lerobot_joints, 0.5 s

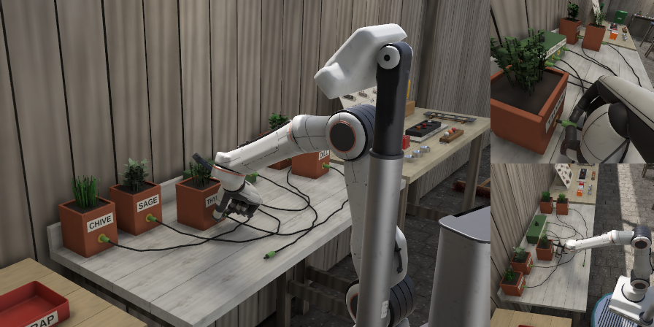R joints -12 8 112 -65 50 111, 681 18 885, 39 16 -91, 36 -93 0, 0, tips 26 51 154, 26 80 157, 9 64 90, -15 61 80, -31 59 73. Torso joints 350. Base. Camera -609 769 1573, 80 -51 -33, -54 -84 0
{"j1.pos": -11.9, "j2.pos": 8.0, "j3.pos": 112.0, "j4.pos": -65.4, "j5.pos": 49.7, "j6.pos": 110.7, "grip.pos": 0, "thumb_x.pos": 25.7, "thumb_y.pos": 51.2, "thumb_z.pos": 154.0, "index_x.pos": 25.8, "index_y.pos": 79.7, "index_z.pos": 157.2, "middle_x.pos": 9.4, "middle_y.pos": 63.9, "middle_z.pos": 90.0, "ring_x.pos": -14.8, "ring_y.pos": 60.7, "ring_z.pos": 79.8, "little_x.pos": -31.3, "little_y.pos": 58.8, "little_z.pos": 72.8, "t1.pos": 350.4, "forward.pos": 0.0, "left.pos": 0.0, "turn_left.pos": 0.0}

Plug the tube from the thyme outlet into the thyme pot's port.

{"j1.pos": -12.0, "j2.pos": 8.5, "j3.pos": 111.4, "j4.pos": -65.3, "j5.pos": 49.9, "j6.pos": 110.6, "grip.pos": 0, "thumb_x.pos": 25.8, "thumb_y.pos": 56.0, "thumb_z.pos": 152.5, "index_x.pos": 26.4, "index_y.pos": 75.8, "index_z.pos": 155.0, "middle_x.pos": 9.4, "middle_y.pos": 63.9, "middle_z.pos": 89.3, "ring_x.pos": -15.1, "ring_y.pos": 61.0, "ring_z.pos": 79.2, "little_x.pos": -31.1, "little_y.pos": 58.7, "little_z.pos": 73.0, "t1.pos": 350.4, "forward.pos": 0.1, "left.pos": 0.0, "turn_left.pos": 0.0}
